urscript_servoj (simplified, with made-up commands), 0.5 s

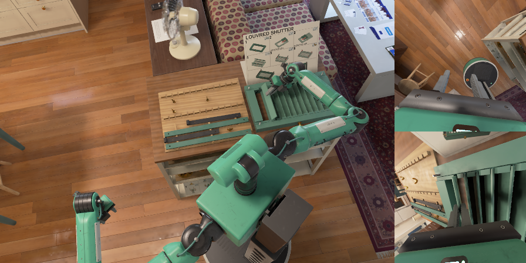R joints 118 121 -118 107 -72 75 23, 338 -592 80, 35 46 -82, -51 -64 -58, 6. L joints 99 81 -78 122 -78 107 42, 424 419 269, 0 0 -100, -1 -100 0, 52. Torso joints 611. Base. Camera -121 289 1504, 38 -28 -88, -73 -67 -10
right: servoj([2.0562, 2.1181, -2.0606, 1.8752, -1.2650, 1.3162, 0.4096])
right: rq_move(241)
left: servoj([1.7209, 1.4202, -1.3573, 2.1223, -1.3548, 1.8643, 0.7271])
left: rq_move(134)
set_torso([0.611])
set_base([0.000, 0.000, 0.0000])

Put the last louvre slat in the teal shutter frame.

right: servoj([2.0717, 2.1061, -2.1162, 1.8773, -1.2795, 1.2733, 0.4139])
right: rq_move(255)
left: servoj([1.7200, 1.4208, -1.3579, 2.1230, -1.3557, 1.8629, 0.7268])
set_base([0.000, 0.000, -0.0002])
